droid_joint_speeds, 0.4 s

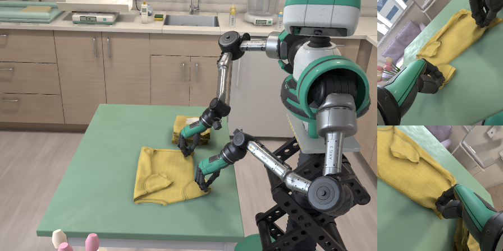R joints 87 38 -118 116 -156 65 -80, 441 -74 15, 4 0 -100, 100 6 4, 0, tips 15 49 121, 22 56 125, 4 54 124, -12 52 122, -28 54 109. L joints 7 47 -41 132 5 -72 55, 373 136 15, 3 0 -100, -100 8 -3, 0, tips 14 -51 120, 21 -55 125, 4 -54 124, -12 -51 122, -27 -53 109. Torso joints 284. Base. Camera 439 1315 850, 0 -89 -46, -100 -2 3

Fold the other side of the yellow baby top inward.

[0.00, 0.00, 0.00, 0.00, 0.00, 0.00, 0.00, 1.00, -0.001, 0.016, -0.001, 0.000, -0.020, -0.001, 0.001, -0.021, 0.000, 0.000, -0.011, 0.000, 0.000, -0.008, 0.000, 0.00, 0.00, 0.00, 0.00, 0.00, 0.00, 0.00, 1.00, 0.000, 0.000, 0.000, 0.000, 0.000, 0.000, 0.000, 0.000, 0.000, 0.000, 0.000, 0.000, 0.000, 0.000, 0.000, 0.000, 0.000, 0.000, 0.000]
